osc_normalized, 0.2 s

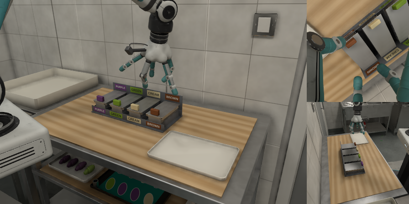R 581 -27 216, 5 25 -97, 97 21 10, 73, tips 0 -45 147, 112 -37 129, 26 36 147, -26 36 146, -111 -36 131. Base. Camera -31 -641 492, 65 65 -39, 70 -71 -2

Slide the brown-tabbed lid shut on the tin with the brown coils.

done
